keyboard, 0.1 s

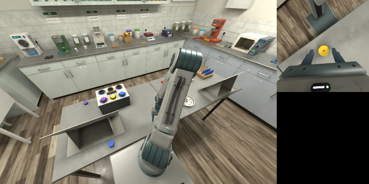R 160 726 385, -2 97 -26, -100 0 10, 62. Base. Camera 1623, 0 71 71, 100 0 0

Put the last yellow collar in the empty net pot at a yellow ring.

> a1 f6
